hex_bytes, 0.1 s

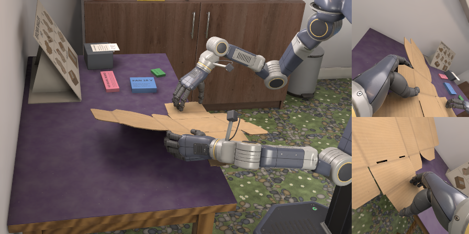R 113 860 1548, -3 100 0, -77 -3 -64, 86, tips 14 -4 124, 21 97 126, 4 98 125, -13 98 122, -28 97 106. L 68 756 1175, -29 30 91, 95 1 31, 59, tips 16 -10 124, 21 -84 125, 4 -84 125, -12 -85 122, -27 -87 109. Base. Camera 876, 3 51 86, 100 -7 0

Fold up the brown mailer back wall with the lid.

80080080080080080042680D8027F68008008008008008008008008008008008007AB85280E7B27A98B7641800800800800800800800800800800800800800800800800800800
